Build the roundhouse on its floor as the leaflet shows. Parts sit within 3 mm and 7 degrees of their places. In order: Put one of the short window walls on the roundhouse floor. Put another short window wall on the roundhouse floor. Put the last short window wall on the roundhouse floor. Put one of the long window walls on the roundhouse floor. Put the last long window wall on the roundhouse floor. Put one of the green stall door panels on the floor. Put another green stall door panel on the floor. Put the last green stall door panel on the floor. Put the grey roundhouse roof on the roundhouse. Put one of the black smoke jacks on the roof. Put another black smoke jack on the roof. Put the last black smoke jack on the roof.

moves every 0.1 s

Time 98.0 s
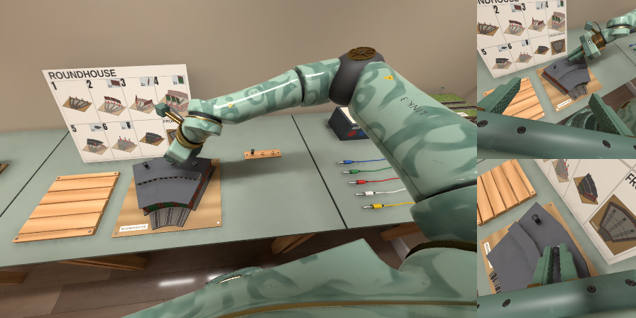C552 R450594331438577515522499598012e555532328 L402538280539564566586500449110e386512172

R492504502
R497505501
R500506500
R501506500
R501506500
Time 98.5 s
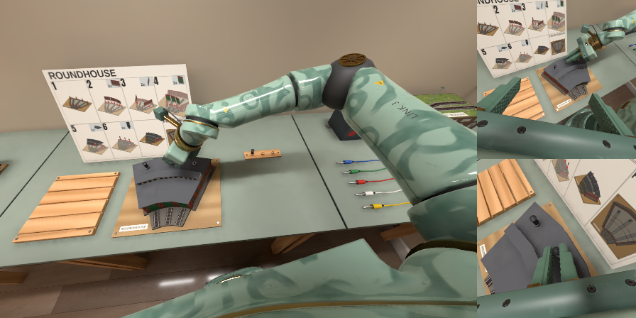C552 R449597331438577515522499598012e552535328 L402538280539564566586500449110e385512172

R500505500
R500503500
hold
hold
hold
R500500500500500500514
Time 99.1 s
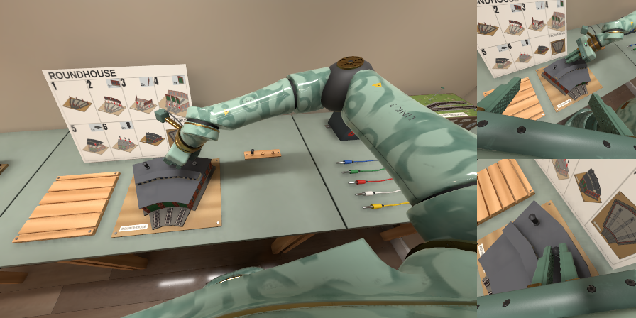C552 R448598331437577515522499598017e552536328 L402538280539564566586500449110e385512172

hold
hold
hold
R502495499
R505486499
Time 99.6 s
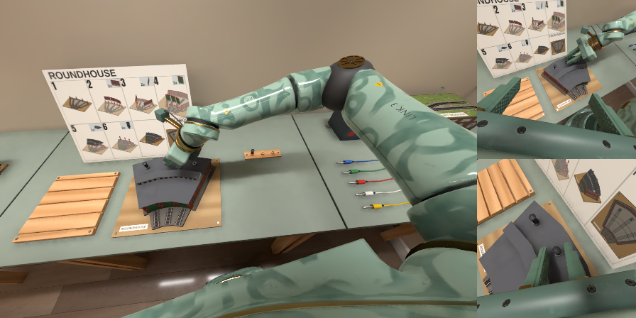C552 R449597331437577515522499598026e552536328 L402538280539564566586500449110e385512172

R510476499
R517468499
R528474503500501499500e528479500
R541489508499503499500e539488499
R549502512499504499500e545497497
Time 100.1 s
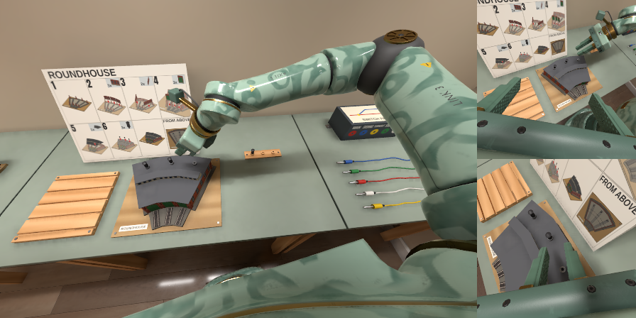C552 R461585332438577516524499597026e565527328 L402537280539564566586500449110e386512172

R552507514499505499500e547501494
R552508513500505499500e546502491
R552508513500504499500e548502487
R552508513500504499500e547502484
R552508513499504499500e543502482
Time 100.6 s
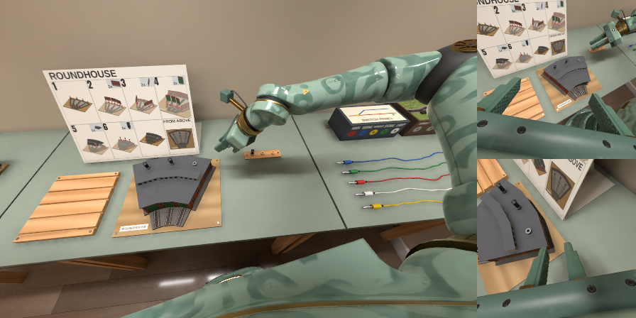C552 R488590340440578521532499595026e590528322 L402538280539564566586500449110e385512172

R552509513499504499500e541503480
R551507514500505499500
R550508513500505499500
R548511513499505498500
R536518513499504499500
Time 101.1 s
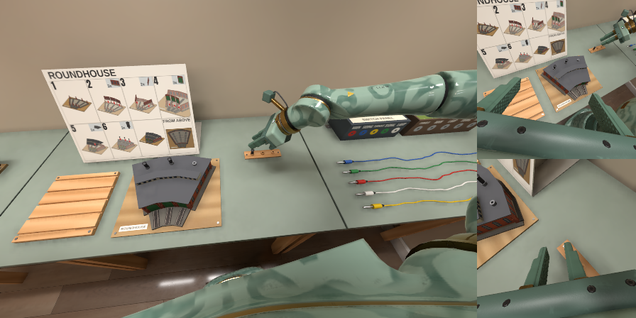C552 R516595347444579525540500592026e611530310 L402537280539564566586500449110e385512172

R519526512
R504529509
R494527506e488508510
R491522504
R492516503
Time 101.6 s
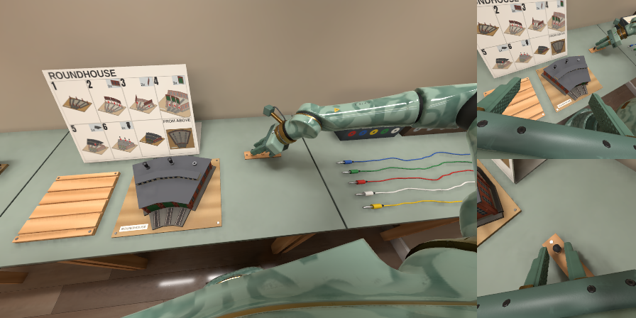C552 R517609351444579525541500591026e609536311 L402538280539564566586500449110e385512172

R494511502
hold
hold
hold
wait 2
R500500500500500500474
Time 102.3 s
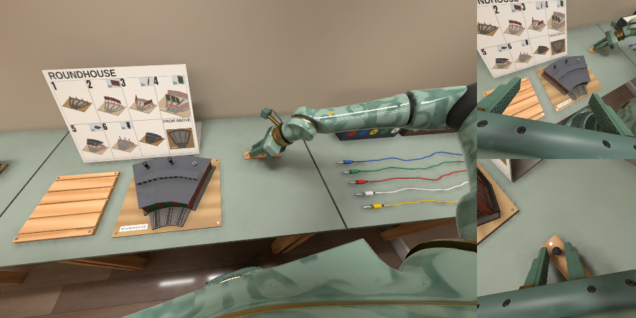C552 R516611351444579525541500591026e607537313 L402538280539564566586500449110e385512172

hold
hold
hold
R500498500
R500490500
R500479500
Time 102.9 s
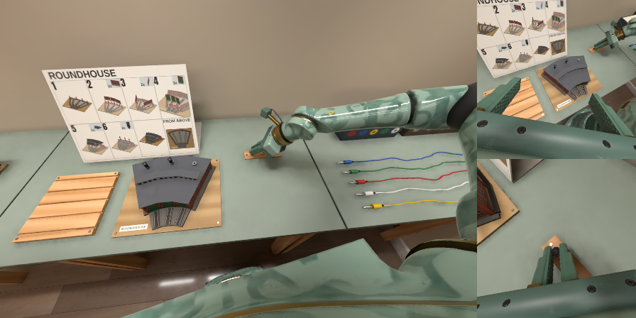C552 R516609351444579525541500591012e607537312 L402538280539564566586500449110e385512172

R500465499
R497457497
R483460490500498499500
R469470482500496499500e482482512
R458483477501494500500e472488518
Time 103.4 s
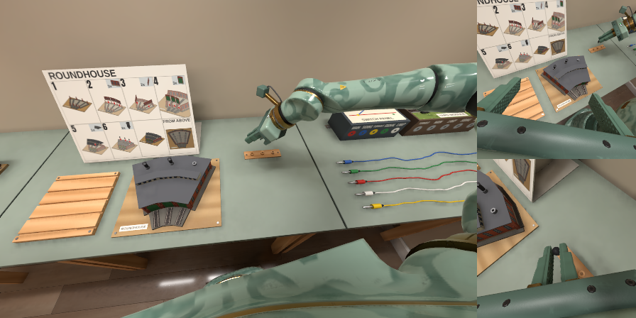C552 R509591348444579524539500592012e606528313 L402538280539564566586500449110e385512172

R454493474501494500500e467494520
R453499473500494501500e463499520
R453501472500494501500e459501519
R455504474500496500500e458504517
R458506476500498500500e459505514
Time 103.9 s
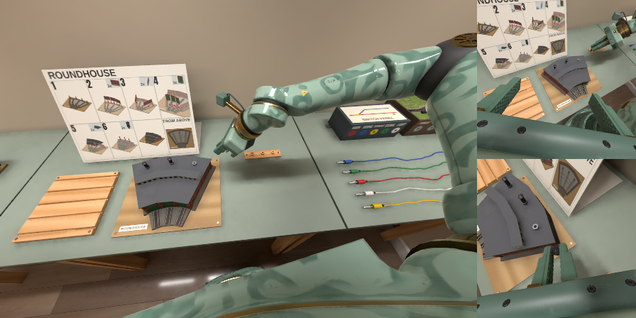C552 R487590335442579519530499595012e586527324 L402538280539564566586500449110e385512172

R468506481
R478505487
R490502494
R497500498
hold
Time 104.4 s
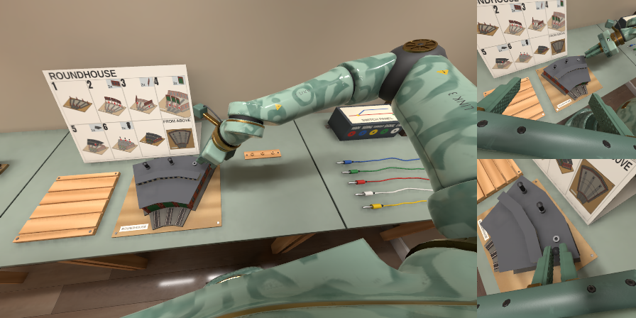C552 R474593328442579519529499596012e575530326 L402538280539564566586500449110e385512172

hold
R493501502
R485502504
R483502505
R486502504
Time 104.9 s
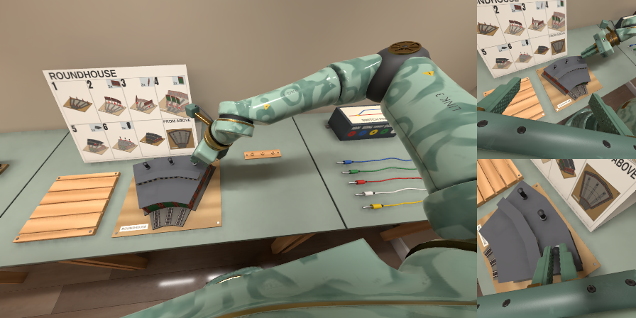C552 R469593330442579519529499596012e570530327 L402538280539564566586500449110e385512172

R492504502
R497505501
R500506500
R500506500
R500506500
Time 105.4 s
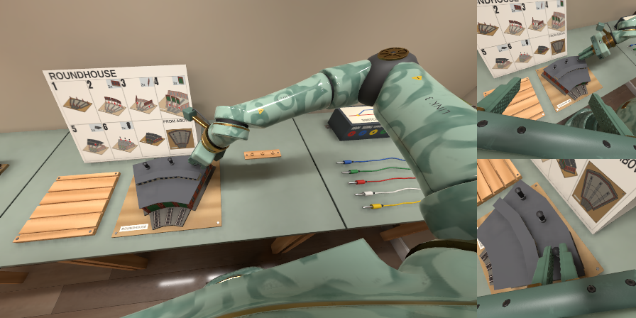C552 R467596331442579519529499596012e568533328 L402538280539564566586500449110e385512172

R500506500
hold
hold
hold
hold
R501500500500500500522
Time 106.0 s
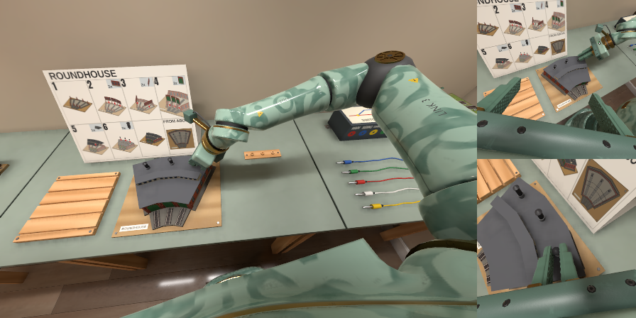C552 R467598331442579519529499596013e568534328 L402538280539564566586500449110e385512172

hold
hold
hold
R501495499
R503487498
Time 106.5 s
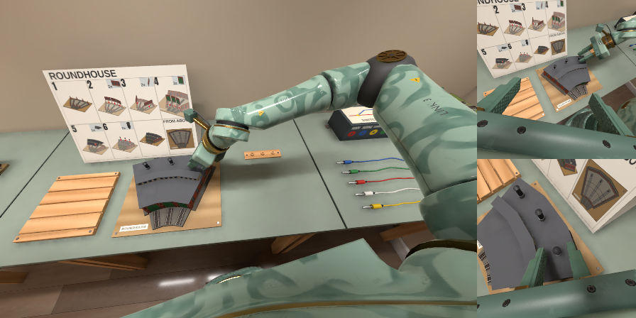C552 R467597331442579519529499596034e568534328 L402538280539564566586500449110e385512172

R506477498e507482499
R509470497e512476498
R515467494
R524467489
R531470487
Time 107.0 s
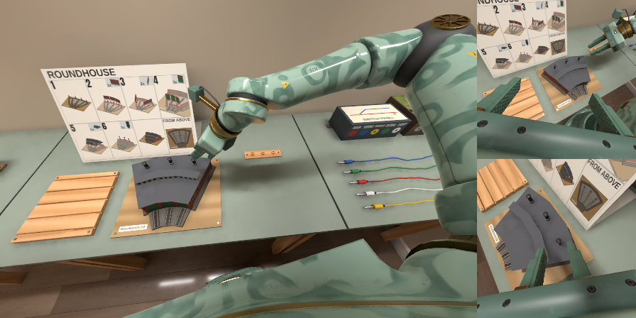C552 R474581327442579519529499596034e576522325 L402537280539564566586500449110e386512172

R532474486
R527480488
R520486491
R512492495
R505496498
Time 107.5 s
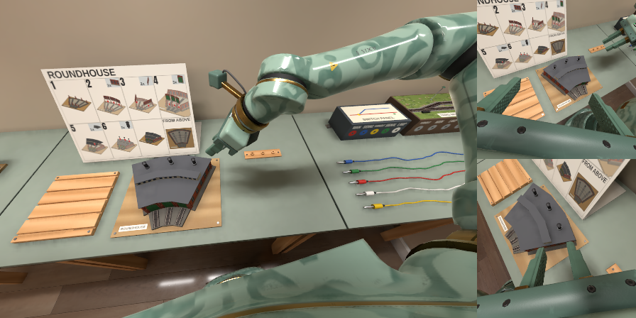C552 R486572322441579519529499596034e589517320 L402537280539564566586500449110e385512172

hold
hold
hold
hold
hold
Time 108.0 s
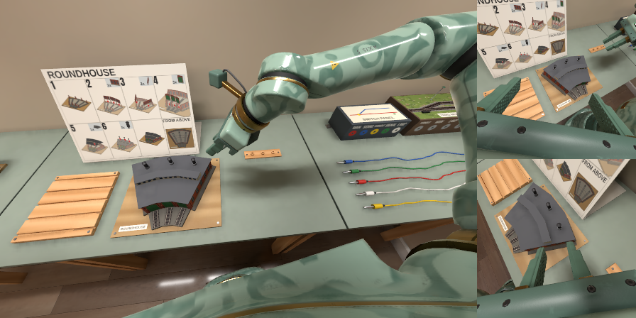C552 R486572322442579519529499596034e589517320 L402537280539564566586500449110e386512172

hold
hold
hold
hold
hold
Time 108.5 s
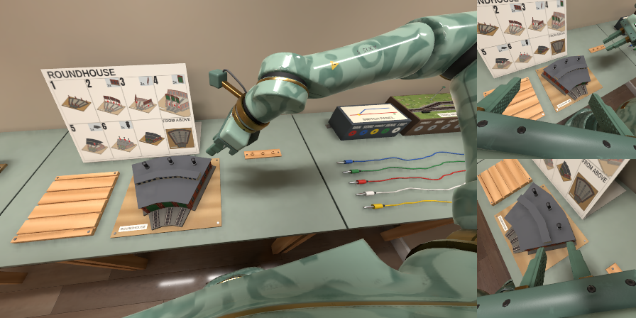C552 R486572322442579519529499596034e589517320 L402537280539564566586500449110e386512172

done
